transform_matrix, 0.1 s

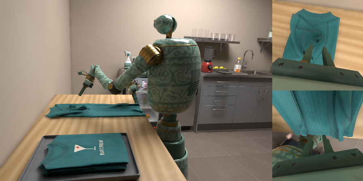R 286 7 67, -49 6 -87, 63 -66 -41, 30. L 601 286 119, 27 45 -85, 68 -71 -16, 30. Base. Camera -523 1274 523, 53 -82 -24, -83 -55 5
right matrix: 0.596 0.632 -0.495 0.286 0.750 -0.658 0.064 0.007 -0.285 -0.410 -0.867 0.067; gripper: 0.030
left matrix: 0.680 0.682 0.269 0.601 0.535 -0.713 0.453 0.286 0.501 -0.165 -0.850 0.119; gripper: 0.030
base: 0.000 0.000 0.000

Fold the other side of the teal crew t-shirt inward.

right matrix: 0.628 0.669 -0.397 0.305 0.718 -0.695 -0.035 -0.012 -0.300 -0.263 -0.917 0.080
left matrix: 0.658 0.697 0.285 0.567 0.600 -0.714 0.362 0.287 0.456 -0.067 -0.888 0.148
